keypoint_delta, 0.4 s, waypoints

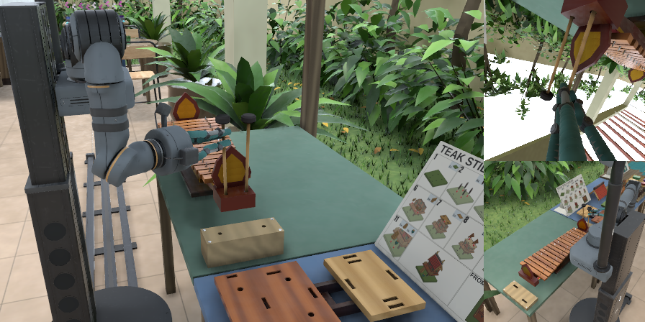R -45 343 994, 67 8 74, -41 87 28, 15. Base. Camera 614, 0 38 93, 100 0 0

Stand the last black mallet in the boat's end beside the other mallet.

R500499500509485494491519506 B500500500
